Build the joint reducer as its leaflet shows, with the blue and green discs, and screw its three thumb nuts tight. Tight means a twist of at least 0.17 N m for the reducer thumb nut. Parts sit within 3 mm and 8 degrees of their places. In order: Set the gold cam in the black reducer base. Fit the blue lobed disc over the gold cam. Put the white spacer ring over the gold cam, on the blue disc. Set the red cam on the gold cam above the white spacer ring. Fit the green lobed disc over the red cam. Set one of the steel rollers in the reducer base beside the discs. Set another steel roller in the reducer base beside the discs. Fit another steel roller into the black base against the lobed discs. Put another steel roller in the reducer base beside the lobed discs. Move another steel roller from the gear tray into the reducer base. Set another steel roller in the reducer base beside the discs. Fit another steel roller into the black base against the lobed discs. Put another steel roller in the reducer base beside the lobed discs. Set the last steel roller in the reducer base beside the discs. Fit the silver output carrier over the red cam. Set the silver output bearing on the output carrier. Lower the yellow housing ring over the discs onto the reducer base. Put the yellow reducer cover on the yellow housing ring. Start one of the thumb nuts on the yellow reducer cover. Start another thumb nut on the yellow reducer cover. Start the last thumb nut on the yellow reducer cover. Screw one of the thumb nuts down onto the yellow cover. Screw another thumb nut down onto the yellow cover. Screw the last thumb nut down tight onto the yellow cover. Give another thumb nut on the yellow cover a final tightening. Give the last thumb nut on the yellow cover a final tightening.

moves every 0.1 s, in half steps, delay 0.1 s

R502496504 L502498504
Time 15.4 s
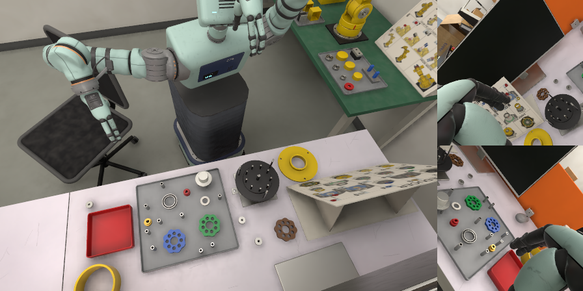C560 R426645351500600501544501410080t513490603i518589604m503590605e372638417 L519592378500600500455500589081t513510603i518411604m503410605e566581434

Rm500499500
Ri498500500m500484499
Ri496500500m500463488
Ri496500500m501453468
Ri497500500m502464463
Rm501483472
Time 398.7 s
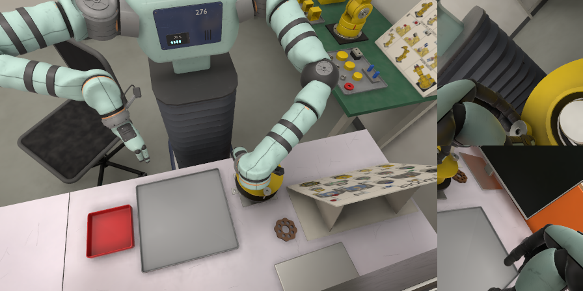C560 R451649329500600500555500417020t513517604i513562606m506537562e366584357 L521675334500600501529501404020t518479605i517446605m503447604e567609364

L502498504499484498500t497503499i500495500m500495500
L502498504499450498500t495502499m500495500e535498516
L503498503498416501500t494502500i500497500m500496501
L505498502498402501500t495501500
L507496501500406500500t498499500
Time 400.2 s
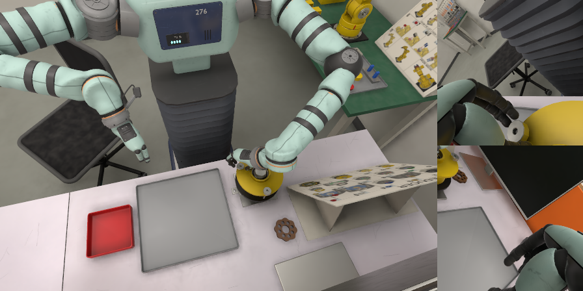C560 R451649329500600500555500417020t513517604i513562606m506537562e366584357 L522675334500600500590500456029t513482604i517440605m503440605e584608374

hold
Lt500495500i500505500m500505500
hold
Lm500505500
L501498502500502500500t500496500i500505500m500505500
Lt500501500i500501500m500505500
L501496502500502500500t500496499i500503499m500502499
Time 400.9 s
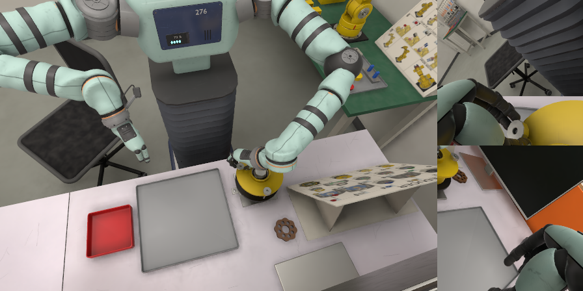C560 R451649329500600500555500417020t513517604i513562606m506537562e366584357 L522675334500600500589501455020t513478604i517445605m503445606e584608374

L501498502500506500500t501486496i500508497m500504498
L501498502500514500500t502479493i500513496m500506497
L501496502498544501500t501484495i500510497m500505498
L501496502498570501500t501483495i499511497m501506498
L499496503500550500500t500483495i499513496
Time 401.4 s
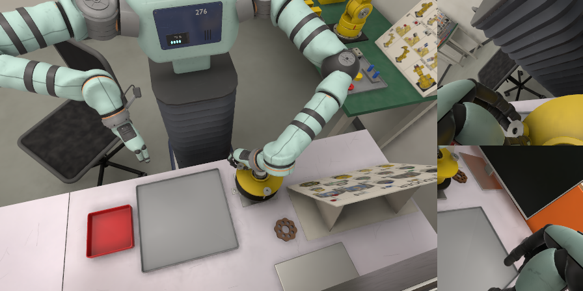C560 R451649329500600500555500417020t513517604i513562606m506537562e366584357 L522675333499600500581501441017t514476604i518446605m503447605e581609372

L500496504499518498500t498481494i499515495m501507497
L502496504499504498500t497479492i499516494
L502496504
Lt496478492
L502496504500508500500
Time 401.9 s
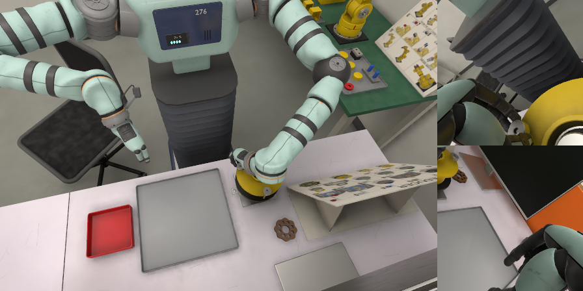C560 R451649329500600500555500417020t513517604i513562606m506537562e366584357 L522675333500600500565500424016t517475604i517446605m503448605e576609369

L502498504500546500500
L502498504500578500500e440494467
L499496503500558500500t495479492m501508497
hold
Lt492480492
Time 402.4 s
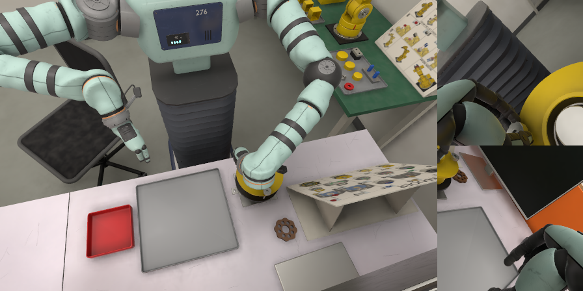C560 R451649330500600500555500417020t513517604i513562606m506537562e366584357 L522675334499600501532501405013t518474604i517448605m503448605e568609365

L499496503500502500500
hold
L496496502t490480492
hold
Le499524507
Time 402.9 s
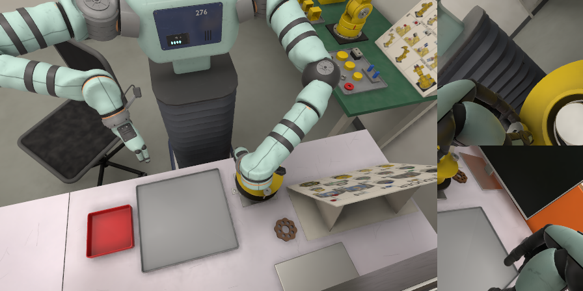C560 R451649329500600500555500417020t513517604i513562606m506537562e366584357 L522675334500600501530501404013t518474604i517448605m503448605e567608364

Lt489480491e499548513
Le496556517
Le492556517
Lt488480491m501508496e487554516
Le484546513
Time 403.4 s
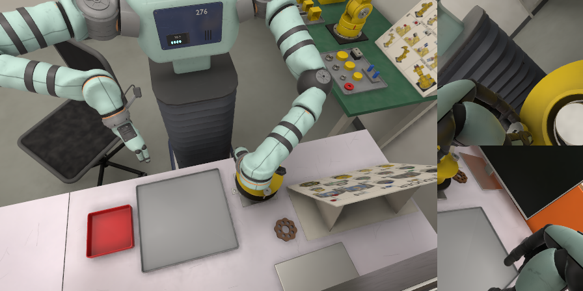C560 R451649329500600500555500417020t513517604i513562606m506537562e366584357 L522675334500600501530501404013t518474604i517448605m503448605e567619368

hold
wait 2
Lt494490497i501507498m501504499
Lt500499500i500500501m500500501
Lt500501500i500499500m500499500
Lt499501500i499499500m500498500
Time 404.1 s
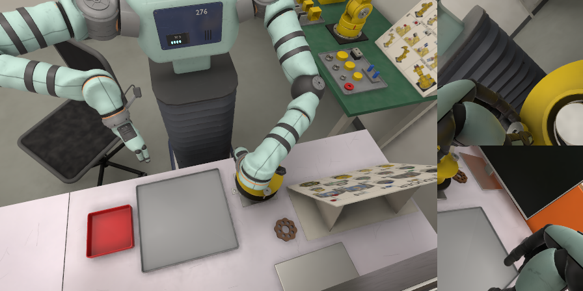C560 R451649329500600500555500417020t513517604i513562606m506537562e366584357 L522675334500600501530501405015t519475604i517447605m503447605e566625370

Lt498502499i499498499m500498499
Lt498502500i500497500m500497500
Lt496507500i500492500m500493500
L501492502t494508500i501493500m500493500
L504472500498496501500t494507500
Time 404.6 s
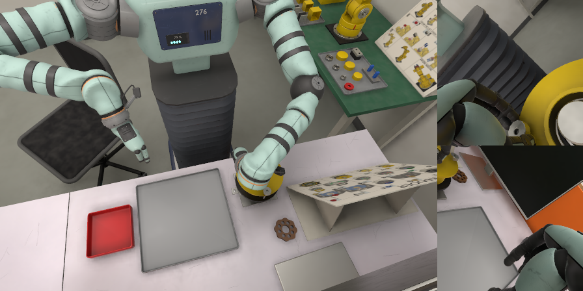C560 R451649329500600500555500417020t513517604i513562606m506537562e366584357 L522675333500600501529501404023t518479604i516443605m503443605e566625369

L507454497500490500500t497502500
L515460489500480500500
L522472480500472500500
L527486478500468500500
L527494476500466500500
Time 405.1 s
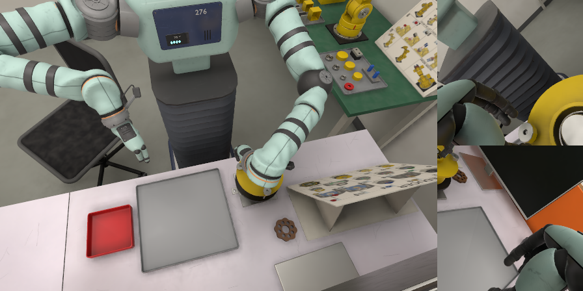C560 R451649329500600500555500417020t513517604i513562606m506537562e366584357 L524667330500600500543500409034t513484604i517438605m503438605e570620369

L527496476500464500500
L527498478500464500500
L526498478498466501500
L525498476498466501500
L527498476500466500500
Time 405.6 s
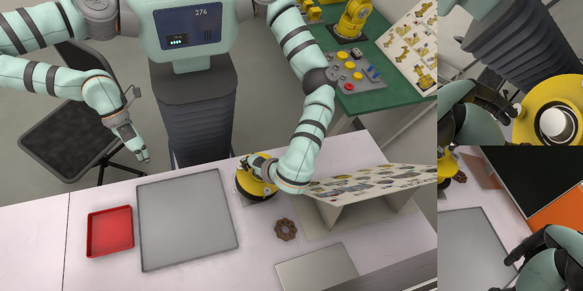C560 R451649329500600500555500417020t513517604i513562606m506537562e366584357 L531667323499600500570501428033t513484604i517438605m503438605e573620371

L525498476499466498500
L526500478499466498500
L526504478498466501500
L524516479498470501500
L521526482498474501500
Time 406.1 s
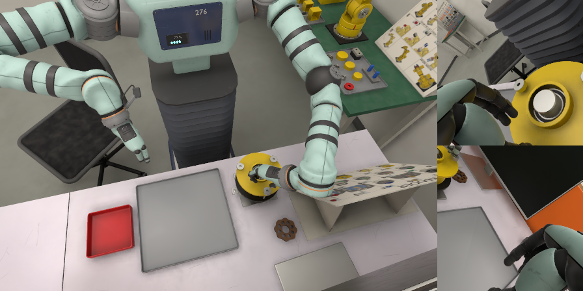C560 R451649329500600500555500417020t513517604i513562606m506537562e366584357 L538668316500600500589500455033t513484604i517438605m503438605e576621373

L513530490500482500500
L506528498499484498500
L500516500499454498500
L499504503497416499500e556536561
L502498504498396501500
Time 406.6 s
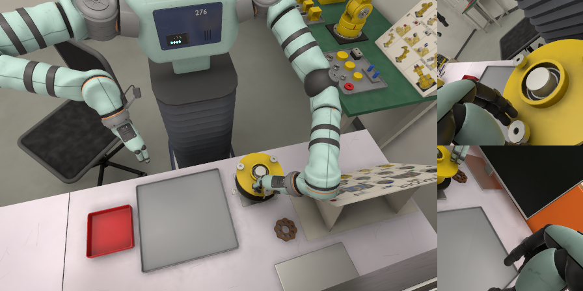C560 R451649329500600500555500417020t513517604i513562606m506537562e366584357 L541675313500600501598500482033t513484604i517438605m503438605e578625376

L502496506498392501500
L502496504498394501500
L499496503498394501500e530510546
L497496503498394501500
L497496503498394501500
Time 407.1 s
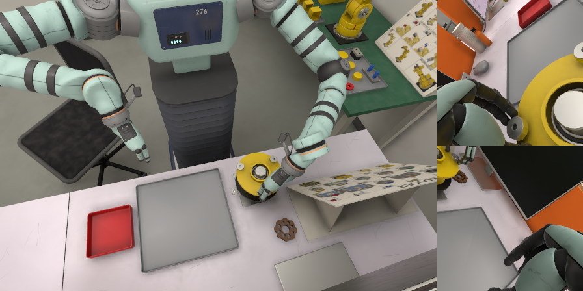C560 R451649330500600500555500417020t513517604i513562606m506537562e366584357 L542676313501600501568498573033t513484604i517438605m503438605e592630393

L496496502498392501500
L498496501497392499500e453548487
L501496502497392499500
L499496503499392498500
L498496501498392496500
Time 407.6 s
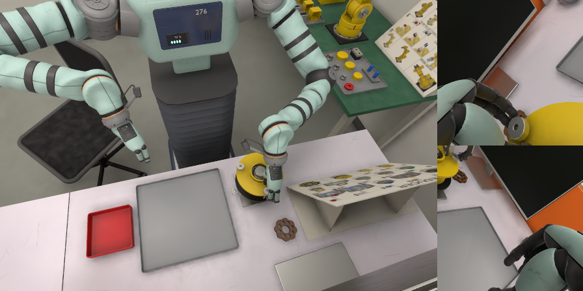C560 R451649330500600500555500417020t513517604i513562606m506537562e366584357 L542676313499600501474499597033t513484604i517438605m503438605e584640393

L498496501498392496500
L498494501498392496500
L500494500500392496500
L499496503501392497500
L498498505501400497500
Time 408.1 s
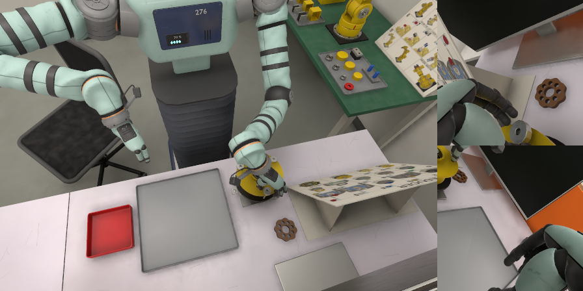C560 R451649329500600500555500417020t513517604i513562606m506537562e366584357 L542675312498600500404499528033t513484604i517438605m503438605e549652385

L495500509502440495500
L497500508502480495500
hold
hold
L500496500
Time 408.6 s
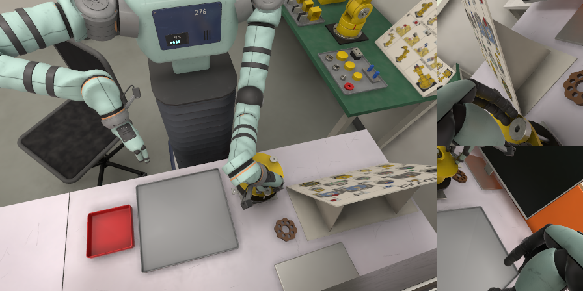C560 R451649329500600500555500417020t513517604i513562606m506537562e367584357 L541676313500600501402500480033t513484604i517438605m503438605e529648381

L497496499
L499496498
hold
hold
hold
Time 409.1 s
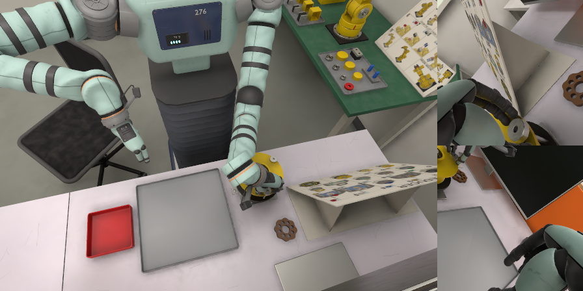C560 R451649329500600500555500417020t513517604i513562606m506537562e366584357 L541675312500600501402500481033t513484604i517438605m503438605e529648380

Lt500495500i500504500m500505500
L500496504500502500500
hold
L501498502t500497500i501504500m500505500
L503498501498502501500t500497500m500505500
Li500503500m500505500
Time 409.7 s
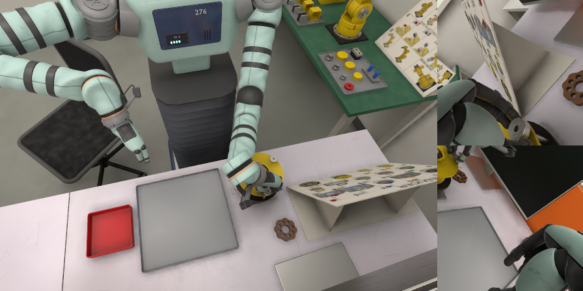C560 R451649329500600500555500417020t513517604i513562606m506537562e366584357 L541675312500600501402501481024t513479604i517442605m503443605e529648380

L502496504500502500500t500497500i500504500m500505500
L499496503500502500500t500502500m500499500
L499498503500506500500t500497499i500501499m500501499
L501498502500514500500t501488497i499507498m501505498
L503496501498544501500t502479494i499512496m501508497e565520514
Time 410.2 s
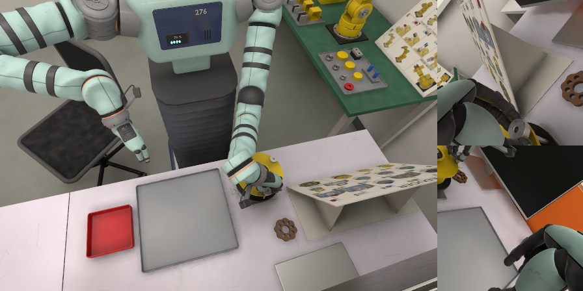C560 R451649329500600500555500417020t513517604i513562606m506537562e366584357 L541675312501600500401501485020t513478604i518444605m503446605e530649381

L503496501498578501500t501485496i499510497m500506498e604526525
L501496502501592502500t501484494i500511496m500507497
L501496502503588501500t500482494i500513496
L501498502503556501500t500480492i500515495m501507497
L501498502501522502500
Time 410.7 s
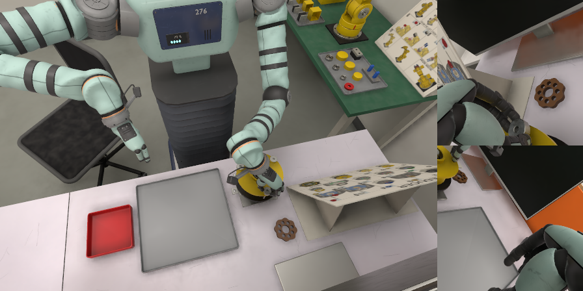C560 R451649330500600500555500417020t513517604i513562606m506537562e366584357 L541675313501600500412501548016t515475604i517445605m503448605e555652387

L498496501t498480493
Lt497480493
L500496500498508501500
L500496500498544501500e568474506
L500496500500578500500
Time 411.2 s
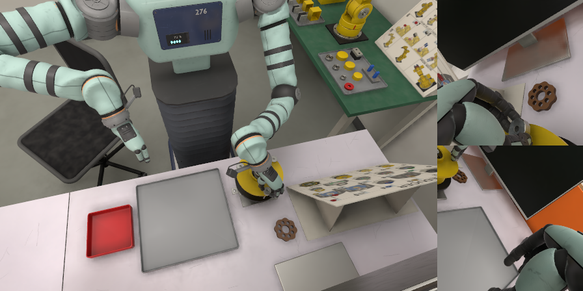C560 R451649329500600500555500417020t513517604i513562606m506537562e366584357 L541675313501600500418500558015t516475604i517445605m503449605e560651388

L500496500501560502500t496480492
hold
L498496501
L498496501500502500500
hold
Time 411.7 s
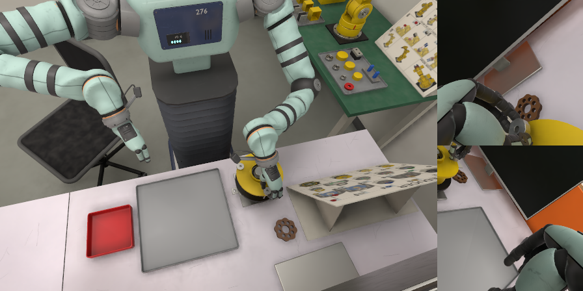C560 R451649330500600500555500417020t513517604i513562606m506537562e366584357 L541675313500600500445500584015t516475604i517445605m503449605e574646390

Lt494480492
L498496501498508501500
L498498501500546500500
L498496501500580500500
L501496502498560501500
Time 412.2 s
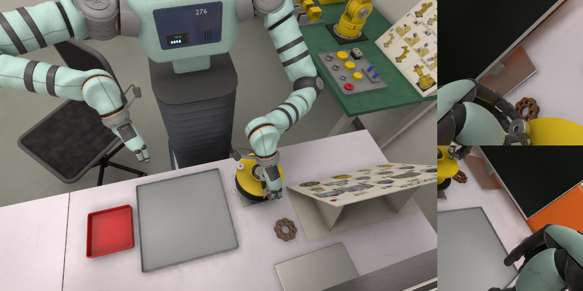C560 R451649329500600500555500417020t513517604i513562606m506537562e366584357 L541676313501600500459500591015t515474604i518445605m502448605e578644391

L500496500t493481493m502507497
hold
hold
L498496501501548502500
L498496501501586502500
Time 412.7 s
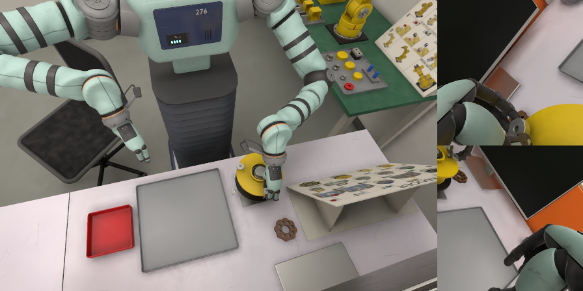C560 R451649330500600500555500417020t513517604i513562606m506537562e366584357 L541676313501600500483500599015t515475604i518445605m503449605e584640393

L498496501498562501500
Lt492480491
hold
L503496501500502500500
L503496501i500511496
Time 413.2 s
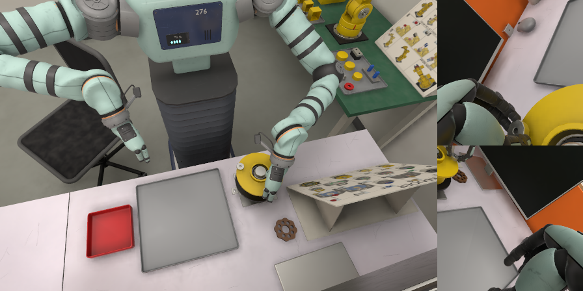C560 R451649329500600500555500417020t513517604i513562606m506537562e366584357 L541675312500600500524500597016t515476604i517447605m504448605e590635395

hold
L503496501500508500500
L501496502502546499500
L501496502500580500500
L503496501498560501500
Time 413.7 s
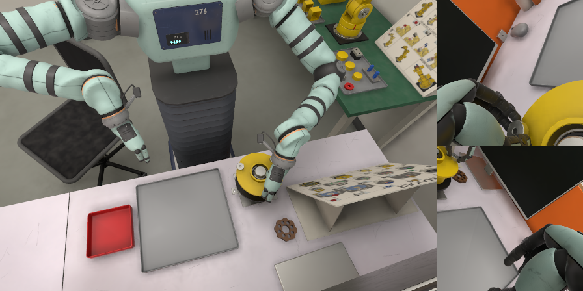C560 R451649330500600500555500417020t513517604i513562606m506537562e366584357 L541676313500600500538499592016t515475603i518447605m504447605e591633395

L506494499t490480492i499508497m501510496
hold
L509496496500502500500
hold
hold
